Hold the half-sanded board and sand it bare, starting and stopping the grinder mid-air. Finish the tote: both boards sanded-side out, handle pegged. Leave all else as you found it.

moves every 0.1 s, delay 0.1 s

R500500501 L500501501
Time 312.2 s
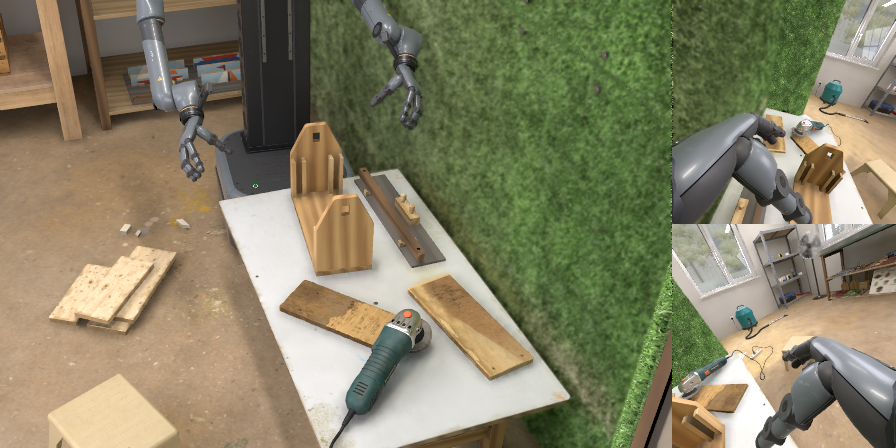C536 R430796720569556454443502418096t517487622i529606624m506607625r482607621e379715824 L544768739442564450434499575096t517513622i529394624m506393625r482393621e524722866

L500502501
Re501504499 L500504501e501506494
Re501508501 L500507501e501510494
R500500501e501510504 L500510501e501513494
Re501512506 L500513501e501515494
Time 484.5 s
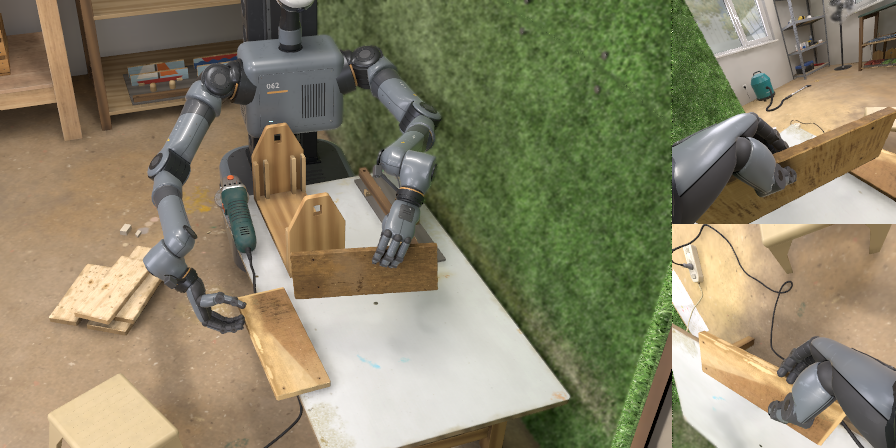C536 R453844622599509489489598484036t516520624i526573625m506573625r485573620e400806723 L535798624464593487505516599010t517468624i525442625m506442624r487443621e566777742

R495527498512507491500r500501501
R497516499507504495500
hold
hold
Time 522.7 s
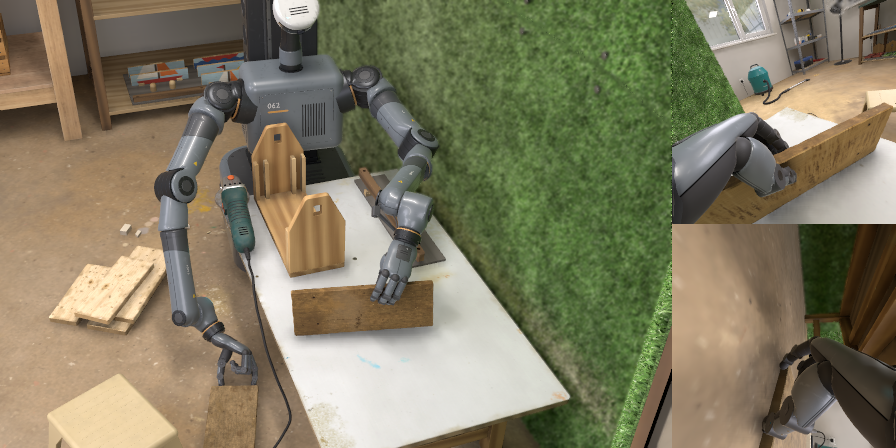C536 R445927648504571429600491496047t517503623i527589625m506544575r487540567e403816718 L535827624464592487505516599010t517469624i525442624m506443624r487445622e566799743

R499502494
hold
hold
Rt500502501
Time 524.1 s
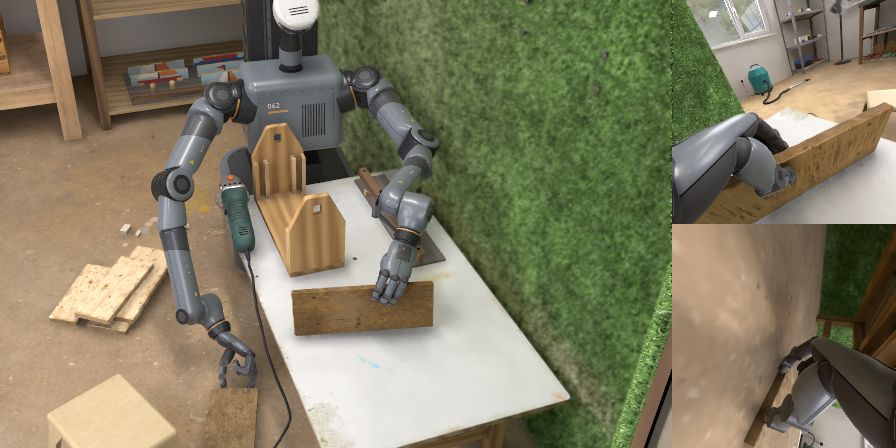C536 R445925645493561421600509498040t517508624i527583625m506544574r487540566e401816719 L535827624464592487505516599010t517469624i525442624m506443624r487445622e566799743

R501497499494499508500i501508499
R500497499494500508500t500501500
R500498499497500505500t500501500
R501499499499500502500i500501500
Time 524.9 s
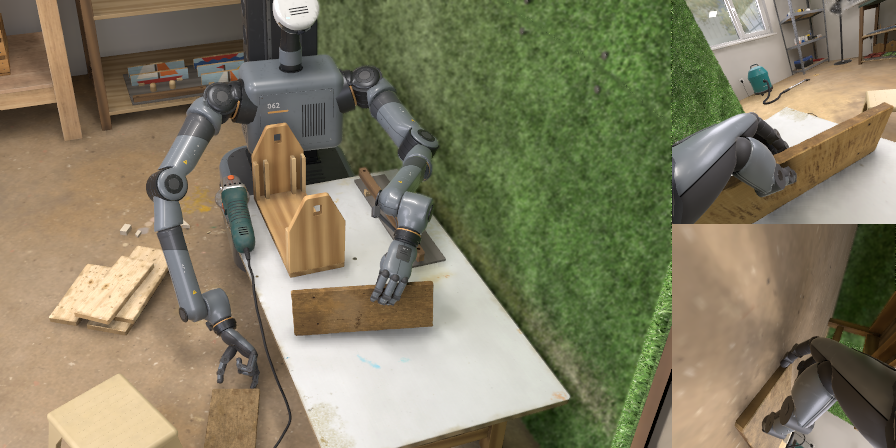C536 R445923645485553416597523498049t517503623i528593625m506544575r487540567e397818722 L535827624464592487505516599010t517469624i525442624m506443624r487445622e566799743

R500501503501500497500i500498500
R500502503504499493500i500498500
R501504502507498489500i500498500
R501504501508497487500
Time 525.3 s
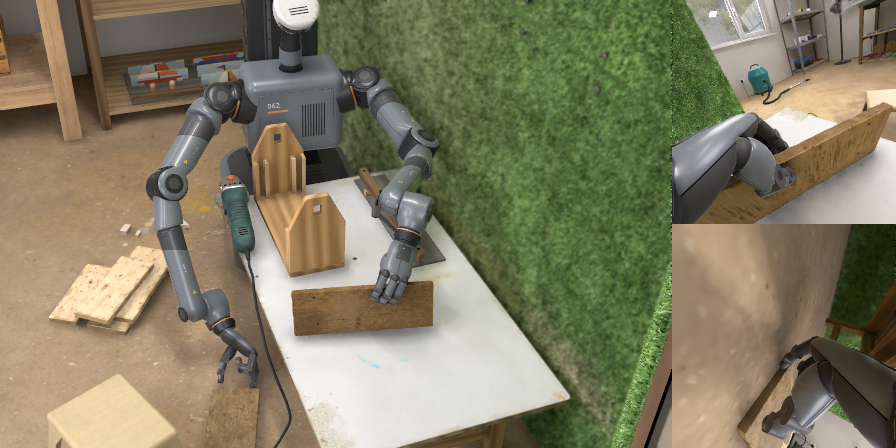C536 R446924646489556418598518499047t517503623i527590625m506544575r487540567e398817721 L535827624464592487505516599010t517469624i525442624m506443624r487445621e566799743

R500504501508497487500
R500505501509497487500
R501505500509498488500
R501504499506499492500
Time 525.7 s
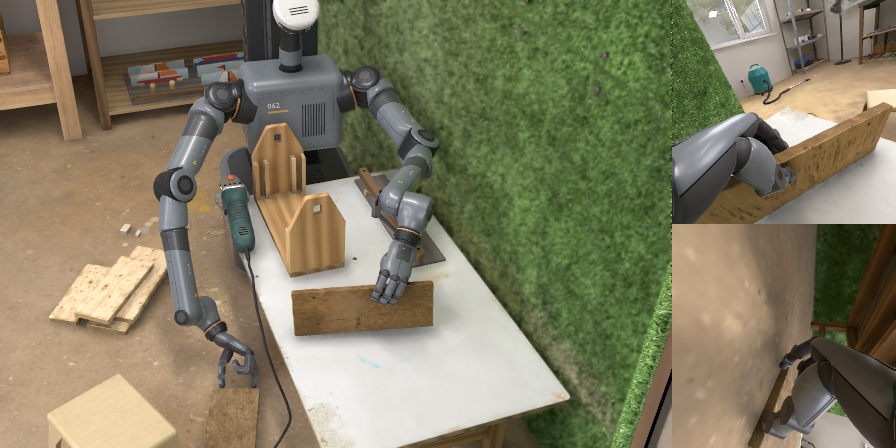C536 R446926647504566425600499504047t516503623i527588625m506544575r487540567e404816718 L535827624464592487505516599010t517469624i525442624m506443624r487445621e566799743

R500503496
R500502495
R501501495t500501500
R501500495498500504500
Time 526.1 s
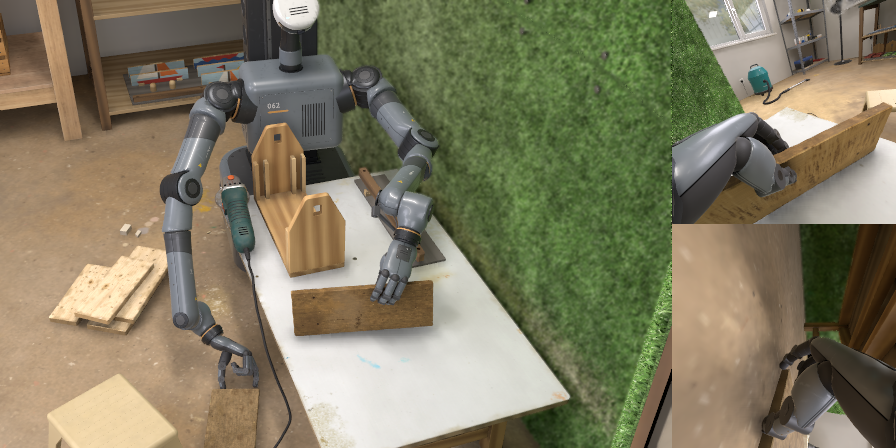C536 R447927646510569429599491505047t517502623i527589625m506544575r487540567e407818718 L535827624464592487505516599010t517469624i525442624m506443624r487445621e566799743

R501499496495500507500t500502500i500501499
R500498496494500509500
R500497497494500510500
R500497497494500510500
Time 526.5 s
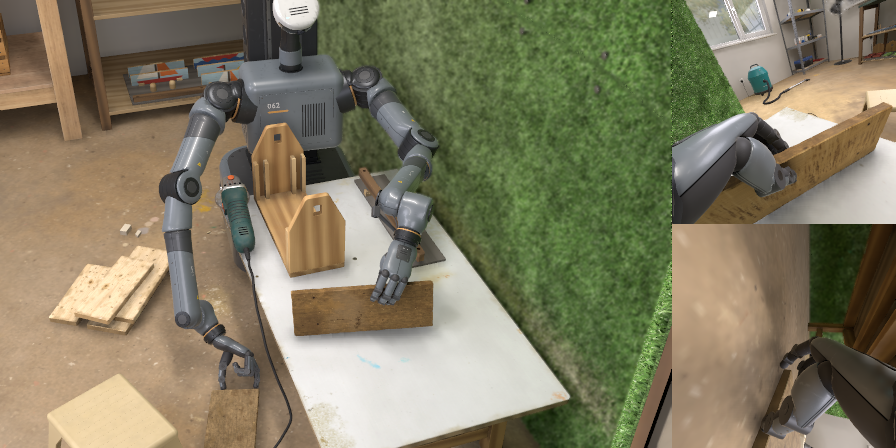C536 R447926645506566425600499506047t518503623i528590624m506544575r487540567e406816717 L535827624464592487505516599010t517469624i525442624m506443624r487445621e566799743

R500497497494500510500i500499501
R501497498494500510500i500498501
R500497499494500509500t500499500
R500497499494500509500
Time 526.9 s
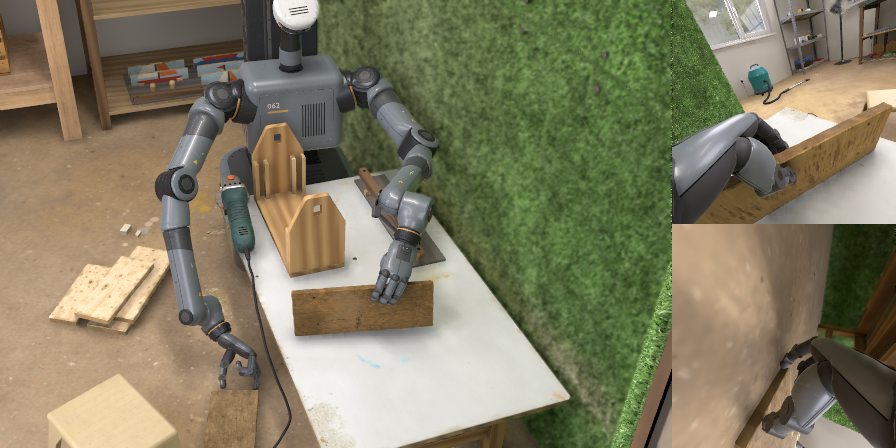C536 R447924644497560420599513506047t517504623i528590625m506544575r487540567e404815717 L535827624464592487505516599010t517469624i525442624m506443624r487445621e566799743

R500497498494500509500i500498500
hold
hold
Ri500501500
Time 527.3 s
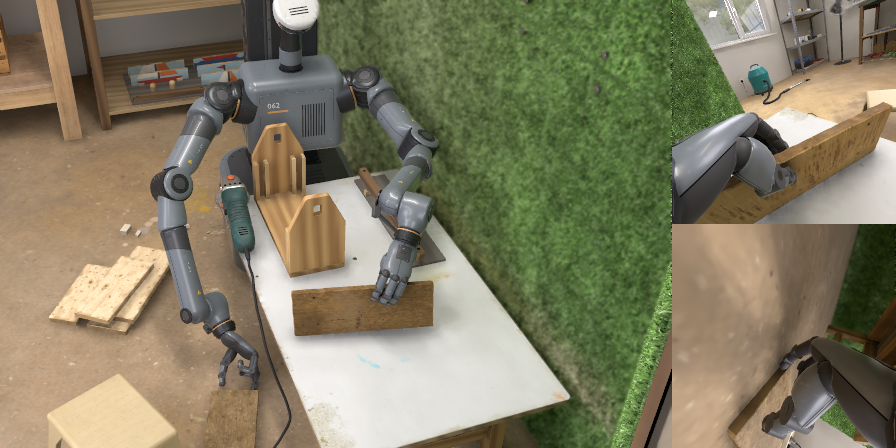C536 R447923643491553416597524505046t517503623i527588625m506544575r487540567e401816719 L535827624464592487505516599010t517469624i525442624m506443624r487445621e566799743

hold
R500497502
R494487508500503498500
R489478513501506495500t500503500i500497500
R489481510502509491500t500508500i499491500
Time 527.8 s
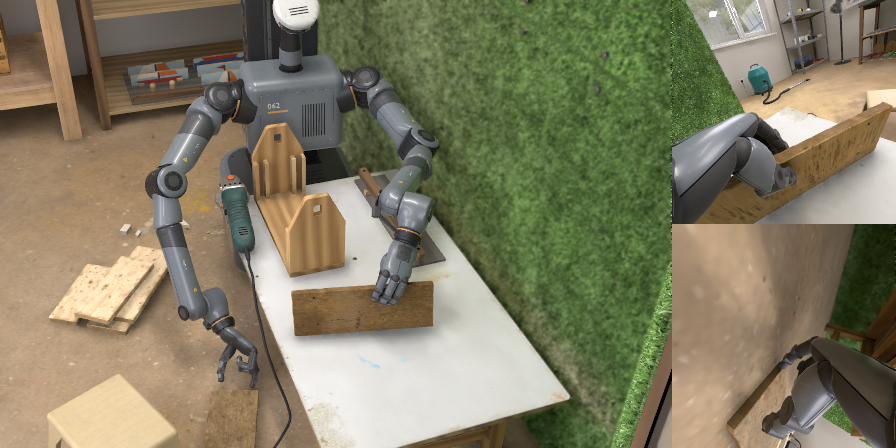C536 R445920645489554416597523502047t517503623i527589625m506544575r487540567e397815720 L535827624464592487505516599010t517469624i525442624m506443624r487445621e566799743

R494489504502512488500t500504500i500497500
R496496501502513487500t500510500i499491500m500499499r500500499
R496499500502513487500t500501500i500498500m500499500r500500501
R496499499502513487500t500503500i500495500r500500501
